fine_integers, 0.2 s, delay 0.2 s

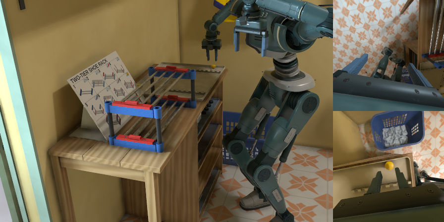R 107 -520 70, -10 -13 -99, -81 59 0, 37. L 299 280 352, -1 0 -100, 48 -88 0, 110. Base. Camera 1023 1575 784, -25 -87 -42, -95 30 -5
10673,-52022,7049,13499,-26643,1104,3675,29923,27951,35234,30434,7744,-114,11000,0,0,0

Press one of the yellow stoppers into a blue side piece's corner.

9703,-52658,6741,13070,-26806,1162,3675,29956,27948,35223,30439,7743,-115,11000,9,21,1
